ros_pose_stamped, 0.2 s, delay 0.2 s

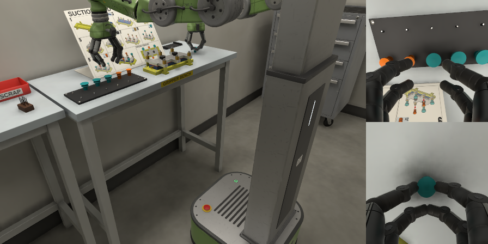R 544 -245 889, 0 0 -100, -60 -80 0, 20, tips 19 -18 145, 18 18 144, -18 5 140, -18 -5 140. L 532 303 953, -1 0 -100, 9 100 0, 42, tips 18 29 147, 18 -29 146, -18 -29 147, -18 29 147. Base. Camera -385 821 1258, 60 -62 -51, -72 -69 -2
right_pose: {position: {x: 0.5437, y: -0.2446, z: 0.8888}, orientation: {x: 0.950, y: -0.314, z: -0.001, w: 0.001}}
right_gripper: {position: 0.0196}
right_thumb: {thumb_x: 0.0185, thumb_y: -0.0179, thumb_z: 0.1451}
right_index: {index_x: 0.0184, index_y: 0.0177, index_z: 0.1444}
right_middle: {middle_x: -0.0184, middle_y: 0.0049, middle_z: 0.1399}
right_ring: {ring_x: -0.0184, ring_y: -0.0051, ring_z: 0.1399}
left_pose: {position: {x: 0.5316, y: 0.3026, z: 0.9532}, orientation: {x: -0.043, y: -0.999, z: 0.001, w: 0.004}}
left_gripper: {position: 0.0418}
left_thumb: {thumb_x: 0.0183, thumb_y: 0.0290, thumb_z: 0.1467}
left_index: {index_x: 0.0184, index_y: -0.0288, index_z: 0.1464}
left_middle: {middle_x: -0.0184, middle_y: -0.0286, middle_z: 0.1468}
left_ring: {ring_x: -0.0184, ring_y: 0.0289, ring_z: 0.1467}
base: {forward: 0.0000, left: 0.0000, turn_left: 0.000}

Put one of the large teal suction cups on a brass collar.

right_pose: {position: {x: 0.5435, y: -0.2446, z: 0.8982}, orientation: {x: 0.950, y: -0.314, z: -0.001, w: 0.001}}
right_gripper: {position: 0.0000}
right_thumb: {thumb_x: 0.0185, thumb_y: 0.0105, thumb_z: 0.1313}
right_index: {index_x: 0.0184, index_y: -0.0202, index_z: 0.1240}
right_middle: {middle_x: -0.0184, middle_y: -0.0192, middle_z: 0.1259}
right_ring: {ring_x: -0.0184, ring_y: 0.0192, ring_z: 0.1260}
left_pose: {position: {x: 0.5440, y: 0.3091, z: 0.9239}, orientation: {x: -0.205, y: -0.979, z: 0.000, w: -0.001}}
left_gripper: {position: 0.0415}
left_thumb: {thumb_x: 0.0183, thumb_y: 0.0291, thumb_z: 0.1466}
left_index: {index_x: 0.0184, index_y: -0.0285, index_z: 0.1464}
left_middle: {middle_x: -0.0184, middle_y: -0.0288, middle_z: 0.1468}
left_ring: {ring_x: -0.0184, ring_y: 0.0286, ring_z: 0.1467}
